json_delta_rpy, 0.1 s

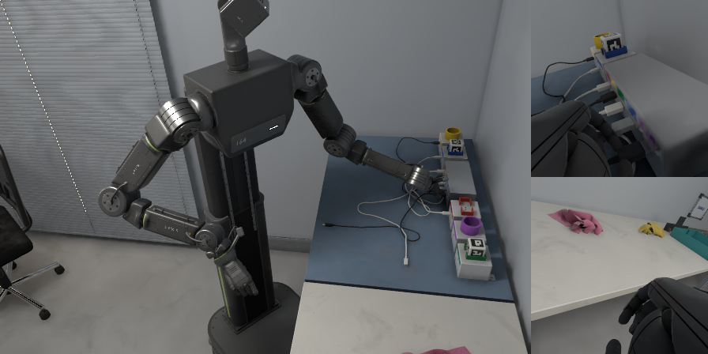R 315 -197 106, 6 34 -94, 98 -17 0, 10, tips 14 23 91, 14 56 92, 5 37 62, -8 34 55, -18 33 50. L 341 616 35, 35 33 -88, 68 -74 -1, 6, tips 15 -25 91, 15 -50 92, 6 -38 52, -9 -36 47, -18 -35 43. Base. Camera 1139 -626 1152, -69 43 -58, 58 81 -9

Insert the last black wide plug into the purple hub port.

{"left": {"grip": 0.00}}
